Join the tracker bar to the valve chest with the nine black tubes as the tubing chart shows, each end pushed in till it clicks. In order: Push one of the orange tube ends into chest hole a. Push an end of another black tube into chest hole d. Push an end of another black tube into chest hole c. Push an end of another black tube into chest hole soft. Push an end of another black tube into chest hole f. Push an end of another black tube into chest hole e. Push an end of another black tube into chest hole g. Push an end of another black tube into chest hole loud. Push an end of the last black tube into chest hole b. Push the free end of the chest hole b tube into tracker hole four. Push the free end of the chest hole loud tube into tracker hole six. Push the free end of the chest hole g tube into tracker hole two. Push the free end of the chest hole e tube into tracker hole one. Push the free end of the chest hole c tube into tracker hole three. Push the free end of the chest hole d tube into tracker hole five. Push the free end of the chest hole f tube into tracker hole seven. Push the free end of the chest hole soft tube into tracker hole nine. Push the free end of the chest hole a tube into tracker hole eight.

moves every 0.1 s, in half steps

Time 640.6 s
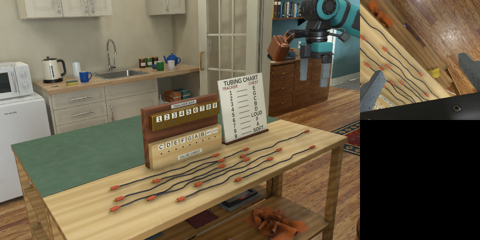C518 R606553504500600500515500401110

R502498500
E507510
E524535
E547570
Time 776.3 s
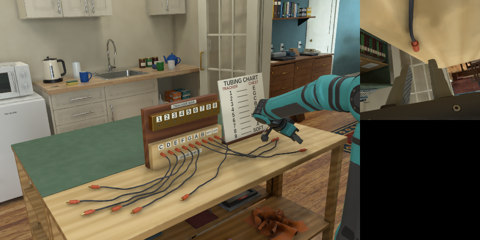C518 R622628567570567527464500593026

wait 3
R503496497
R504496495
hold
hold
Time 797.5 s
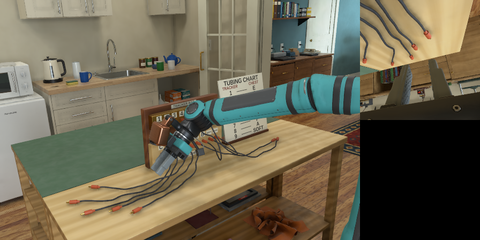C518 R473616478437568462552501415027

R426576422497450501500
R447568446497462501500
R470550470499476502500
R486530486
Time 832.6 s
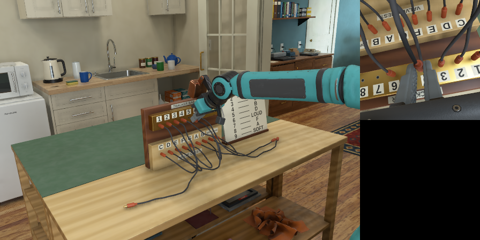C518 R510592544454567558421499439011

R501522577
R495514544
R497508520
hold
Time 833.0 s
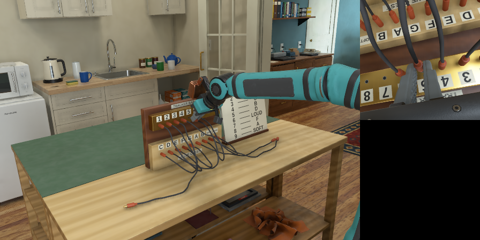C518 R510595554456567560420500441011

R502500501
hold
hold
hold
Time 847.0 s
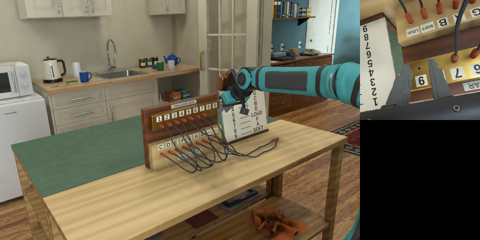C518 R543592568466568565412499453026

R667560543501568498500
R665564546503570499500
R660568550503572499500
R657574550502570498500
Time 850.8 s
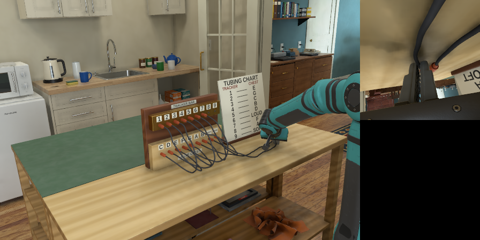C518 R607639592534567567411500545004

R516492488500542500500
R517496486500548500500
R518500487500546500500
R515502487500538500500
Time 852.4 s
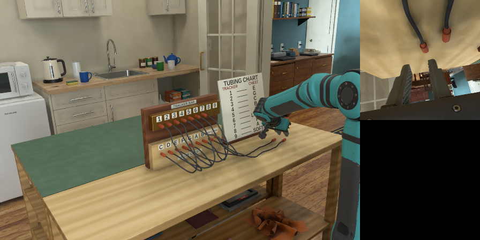C518 R615629594552567553428501569026

R507486504
hold
hold
hold
R505502509501496501500
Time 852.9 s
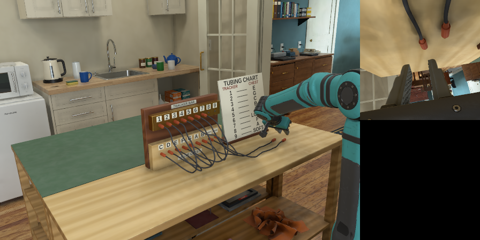C518 R615628594552567554428501569026

R511506520501494501500
R515510530501492501500
R517514533500492500500
R514528528500492500500
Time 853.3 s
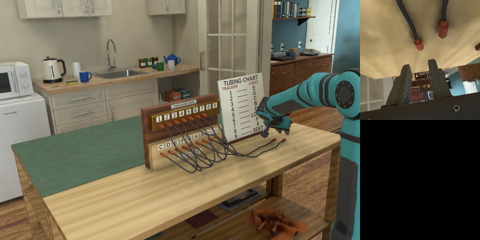C518 R617630599549567556425500566026

R512544519
R508550512
R505544506500498500500
R503530503
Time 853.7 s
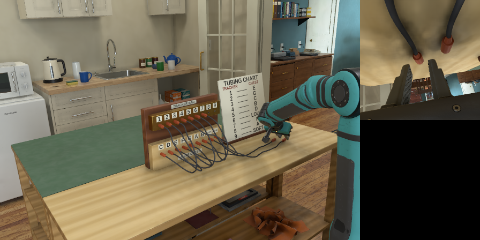C518 R618636601548567557424500565026

R503520500
hold
hold
hold
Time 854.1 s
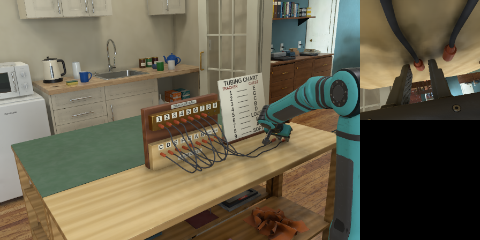C518 R618639601548567557423500564026

hold
R502498499501498502474
hold
hold
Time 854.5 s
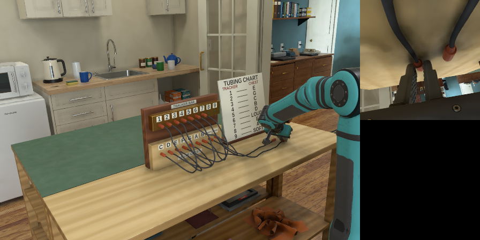C518 R618639601547567557423500564012

R502498499500500500500
hold
R502494499
R502486499
R497464497500496500500
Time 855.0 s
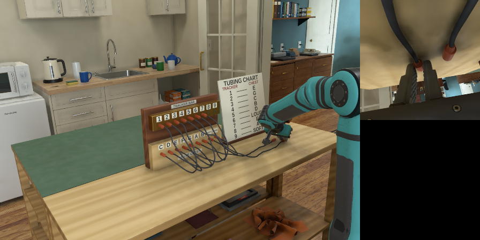C518 R618639601547567557423500564012

R492440494500488500500
R474408485500476500500
R457384475501462502500
R430368463501450502500
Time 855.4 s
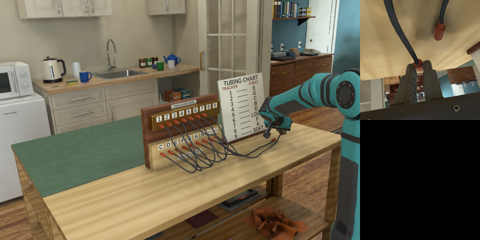C518 R616630600543567560419500558012

R408362454501440502500
R387370446502432499500
R373382439502428499500
R364400434500426500500
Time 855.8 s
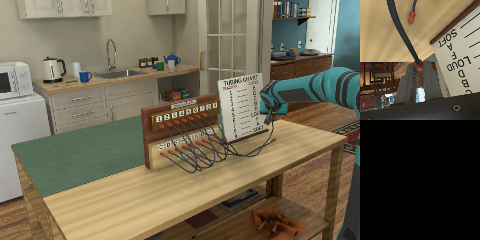C518 R600608592520567572403501526012

R357412431501426502500
R350426430500426502500
R345436431500426502500
R336450432500426502500
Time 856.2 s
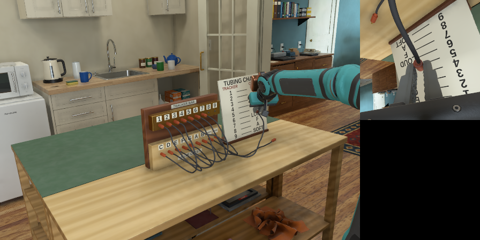C518 R580597583495567574400501493012

R329462433500426502500
R331478447499432504500
R343494466499440504500
R373510492498454504500
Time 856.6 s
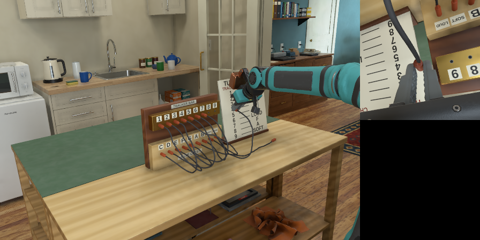C518 R552591573466567566411501454012

R409522511499466502500
R447520515
R473512511
hold
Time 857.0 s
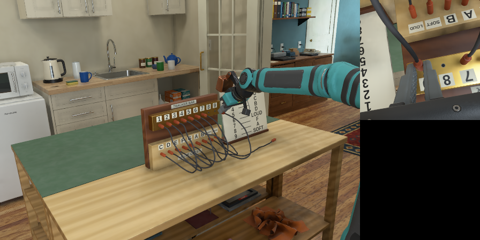C518 R540594575457567560419500441012

hold
hold
hold
hold
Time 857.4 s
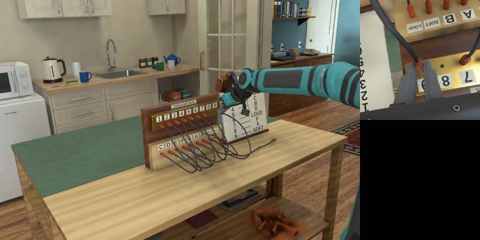C518 R539594575456567560419500441012

R502498501
R499498504
R496500509
R495500511
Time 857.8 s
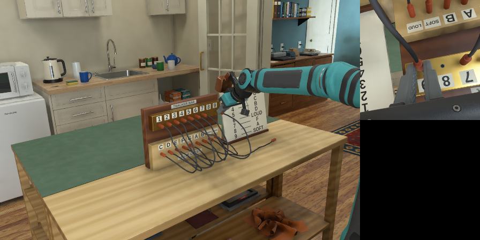C518 R539595576456567560419500441012

R493500512
R493498512
R492498511
R492498511
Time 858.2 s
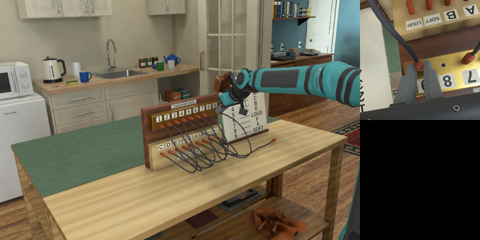C518 R537595578456567560419500441012

R493498510
R495496511
R493498513
R492498514
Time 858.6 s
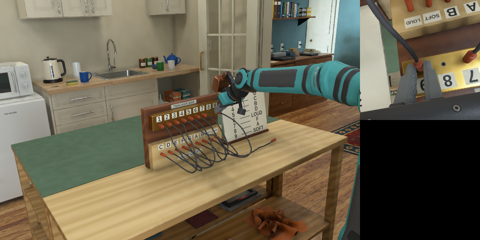C518 R536595579456567560419500441012

R491498513
R492498511
hold
R500498503
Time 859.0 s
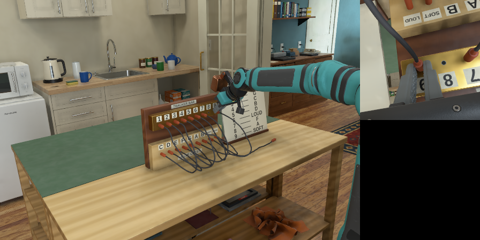C518 R535595581457568560419500441012

R502498501
R503498500
hold
hold
R502498501502500501514
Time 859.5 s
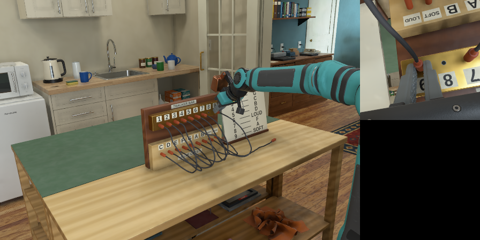C518 R535595581456567560419500441012

hold
hold
R502498497
R505494494500500500500
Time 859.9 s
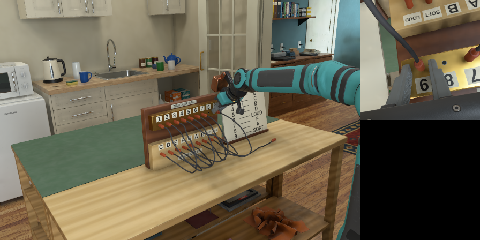C518 R535595581456567560419500441026

R511484488
R524470480500506500500
R544450473500516500500
R570438474500530500500
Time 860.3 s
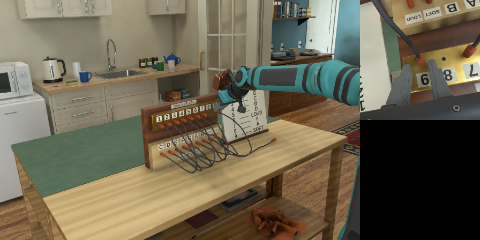C518 R538592579458567561418500443026

R604436487500544500500
R631448507500556500500
R646470526500562500500
R645496539500566500500
